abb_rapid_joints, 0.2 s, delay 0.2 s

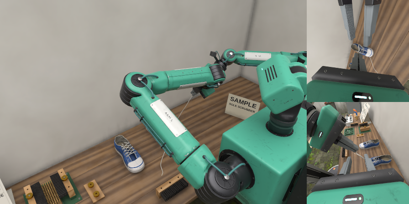R joints 104 62 -97 111 -37 50 -56, 534 -148 390, 1 86 -51, 100 -1 1, 41. L joints 116 9 -95 111 -105 84 18, 525 -89 380, 61 -7 -79, -79 -9 -61, 2. Torso joints 640. Base. Camera -200 650 1073, 67 -46 -59, -58 -81 -3
T_ROB_R: MoveAbsJ [104.0,61.6,-96.7,111.4,-36.7,50.4,-56.1], vmax, fine, tool0;
T_ROB_R: g_MoveTo 40.8;
T_ROB_L: MoveAbsJ [115.6,8.8,-95.5,110.7,-105.0,83.7,18.2], vmax, fine, tool0;
T_ROB_L: g_MoveTo 1.7;
Set_torso [639.9];
Set_base [0.0,0.0,0.0];

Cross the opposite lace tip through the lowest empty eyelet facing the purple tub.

T_ROB_R: MoveAbsJ [104.7,59.4,-99.1,112.9,-37.8,46.4,-55.1], vmax, fine, tool0;
T_ROB_R: g_MoveTo 33.8;
T_ROB_L: MoveAbsJ [116.3,8.7,-95.9,110.7,-104.5,83.2,18.3], vmax, fine, tool0;
T_ROB_L: g_MoveTo 0.3;
Set_torso [638.9];
